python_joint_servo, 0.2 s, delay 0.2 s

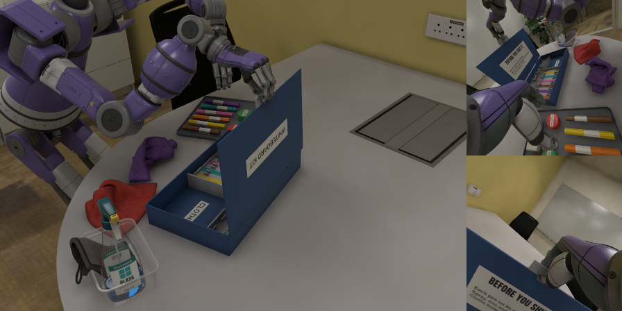R joints 86 13 -22 93 1 -88 29, 697 -172 333, 40 -8 -91, 89 -19 41, 0, tips 16 39 124, 21 54 125, 5 54 125, -13 55 122. L joints 133 71 -113 122 98 -44 -15, 441 183 182, 0 0 -100, -50 87 0, 73, tips 15 -3 125, 21 -91 125, 4 -91 125, -12 -92 122. Torso joints 398. Base. Camera 966 -1146 847, -28 78 -56, 95 32 -4
right.servo_j([1.499, 0.231, -0.389, 1.619, 0.022, -1.543, 0.501])
right.gripper.move(0.000)
right.move_thumb(0.016, 0.039, 0.124)
right.move_index(0.021, 0.054, 0.125)
right.move_middle(0.005, 0.054, 0.125)
right.move_ring(-0.013, 0.055, 0.122)
left.servo_j([2.316, 1.243, -1.965, 2.127, 1.706, -0.760, -0.254])
left.gripper.move(0.073)
left.move_thumb(0.015, -0.003, 0.125)
left.move_index(0.021, -0.091, 0.125)
left.move_middle(0.004, -0.091, 0.125)
left.move_ring(-0.012, -0.092, 0.122)
torso.move(0.398)
base.move(0.000, 0.000, 0.000)

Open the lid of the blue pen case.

right.servo_j([1.606, 0.202, -0.389, 1.353, 0.051, -1.410, 0.471])
right.move_thumb(0.019, 0.049, 0.120)
right.move_index(0.021, 0.050, 0.124)
right.move_middle(0.005, 0.051, 0.123)
right.move_ring(-0.012, 0.049, 0.119)
left.servo_j([2.316, 1.244, -1.965, 2.126, 1.708, -0.760, -0.257])
left.move_index(0.021, -0.090, 0.125)
